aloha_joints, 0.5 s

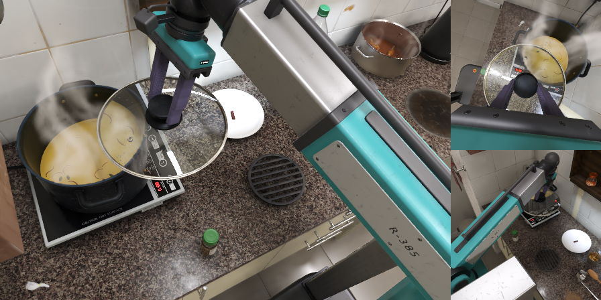R joints 77 105 154 16 -103 100, 268 -626 300, 27 3 -96, 11 -99 0, 59. Torso joints 687. Camera 434 -224 807, -37 -42 -83, -85 51 12
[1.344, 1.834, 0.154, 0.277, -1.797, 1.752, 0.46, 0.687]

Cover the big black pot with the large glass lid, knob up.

[1.214, 1.804, 0.235, 0.265, -1.711, 1.952, 0.39, 0.687]
